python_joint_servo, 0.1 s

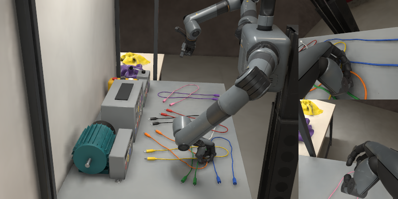R joints 44 122 -58 123 -105 73 -38, 408 -473 203, 36 5 -93, -28 -94 -16, 10, tips 17 28 108, 26 65 109, 6 44 75, -13 40 67. L joints 47 90 -94 101 -58 68 49, 278 332 0, -12 6 -99, 69 72 -4, 0, tips 18 -39 106, 24 -48 108, 6 -44 68, -13 -40 61. Torso joints 729. Base. Camera 388 1640 847, 9 -91 -40, -99 -11 1
right.servo_j([0.773, 2.122, -1.016, 2.139, -1.837, 1.277, -0.670])
right.gripper.move(0.010)
right.move_thumb(0.017, 0.028, 0.108)
right.move_index(0.026, 0.065, 0.109)
right.move_middle(0.006, 0.044, 0.075)
right.move_ring(-0.013, 0.040, 0.067)
left.servo_j([0.823, 1.574, -1.642, 1.766, -1.015, 1.188, 0.859])
left.gripper.move(0.000)
left.move_thumb(0.018, -0.039, 0.106)
left.move_index(0.024, -0.048, 0.108)
left.move_middle(0.006, -0.044, 0.068)
left.move_ring(-0.013, -0.040, 0.061)
torso.move(0.729)
base.move(0.000, 0.000, 0.000)

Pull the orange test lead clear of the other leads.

right.servo_j([0.772, 2.126, -1.018, 2.141, -1.836, 1.274, -0.670])
right.move_thumb(0.018, 0.029, 0.108)
right.move_index(0.025, 0.065, 0.109)
right.move_middle(0.006, 0.044, 0.074)
left.servo_j([0.842, 1.641, -1.623, 1.837, -1.027, 1.191, 0.882])
left.gripper.move(0.001)
left.move_thumb(0.021, -0.058, 0.095)
left.move_index(0.023, -0.029, 0.092)
left.move_middle(0.006, -0.044, 0.065)
left.move_ring(-0.013, -0.040, 0.059)
